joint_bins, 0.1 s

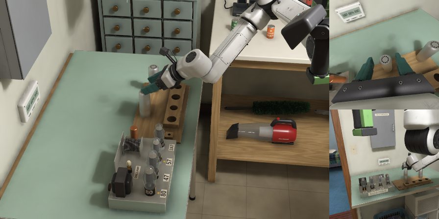R joints 87 87 -131 108 -3 -43 -71, 822 -351 151, 72 -35 -59, -43 -90 0, 61. Torso joints 566. Base. Camera 943 1233 1270, -9 -79 -61, -99 12 -1

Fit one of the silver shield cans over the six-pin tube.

128 128 128 128 128 128 128 166 128 128 128 128
